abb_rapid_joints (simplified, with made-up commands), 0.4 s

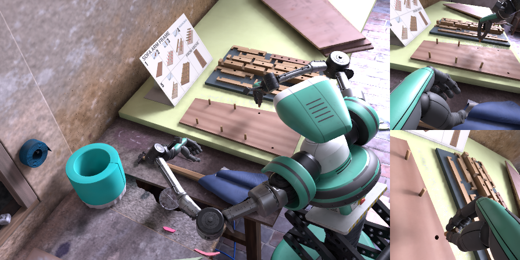R joints 125 45 -85 120 66 -105 95, 552 -138 126, 0 -2 -100, 89 -46 1, 0, tips 16 39 125, 24 52 125, 6 55 126, -10 42 58, -22 41 52. L joints 100 78 -60 91 138 -89 -12, 499 295 172, -48 -46 -75, -70 71 1, 31, tips 15 -24 124, 22 -70 126, 4 -70 125, -13 -71 121, -27 -72 109. Torso joints 60. Base. Camera -406 944 1445, 57 -41 -71, -68 -73 -12
T_ROB_R: MoveAbsJ [125.1,45.4,-84.6,120.1,66.1,-104.6,95.5], v10, fine, tool0;
T_ROB_R: g_MoveTo 0.0;
T_ROB_R: Set_thumb [16.3,39.2,124.8];
T_ROB_R: Set_index [24.1,52.0,125.2];
T_ROB_R: Set_middle [5.6,54.7,125.9];
T_ROB_R: Set_ring [-10.1,41.9,57.6];
T_ROB_R: Set_little [-21.9,41.4,52.3];
T_ROB_L: MoveAbsJ [100.2,77.8,-60.1,90.6,137.6,-88.8,-11.9], v10, fine, tool0;
T_ROB_L: g_MoveTo 31.2;
T_ROB_L: Set_thumb [14.8,-23.7,124.4];
T_ROB_L: Set_index [21.5,-69.5,125.9];
T_ROB_L: Set_middle [3.6,-70.2,125.1];
T_ROB_L: Set_ring [-13.0,-70.6,121.2];
T_ROB_L: Set_little [-27.1,-72.4,109.0];
Set_torso [60.5];
Set_base [0.0,0.0,0.0];

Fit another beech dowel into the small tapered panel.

T_ROB_R: MoveAbsJ [122.2,45.4,-86.1,121.5,63.1,-103.0,97.6], v80, fine, tool0;
T_ROB_R: Set_thumb [13.3,46.2,121.8];
T_ROB_R: Set_index [23.4,49.8,124.4];
T_ROB_R: Set_middle [5.5,48.3,122.9];
T_ROB_R: Set_ring [-10.5,42.3,58.1];
T_ROB_R: Set_little [-21.6,41.4,52.3];
T_ROB_L: MoveAbsJ [100.1,77.8,-60.1,90.6,137.7,-88.7,-12.0], v10, fine, tool0;
T_ROB_L: g_MoveTo 31.5;
T_ROB_L: Set_thumb [14.9,-23.9,124.4];
T_ROB_L: Set_middle [3.3,-70.4,125.2];
T_ROB_L: Set_ring [-13.0,-71.5,121.2];
T_ROB_L: Set_little [-27.2,-72.7,109.0];
